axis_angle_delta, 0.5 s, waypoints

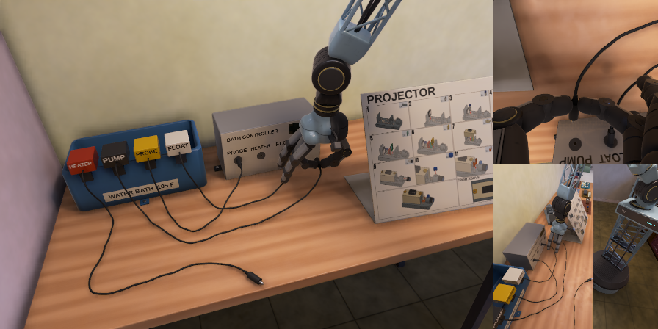R 633 -252 67, 9 -9 -99, 84 54 3, 6, tips 0 -16 157, 30 95 176, 0 12 159, -30 95 176. Camera 403 504 617, 42 -71 -56, -88 -47 -7

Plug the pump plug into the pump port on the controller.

position: 2.5 -4.7 -0.8; rotation: 0.00 -0.01 1.00 15.4; gripper: 0.0; thumb: 0.0 1.4 -0.9; index: 0.0 0.0 0.0; middle: 0.0 -2.4 -1.5; ring: 0.0 0.1 0.0
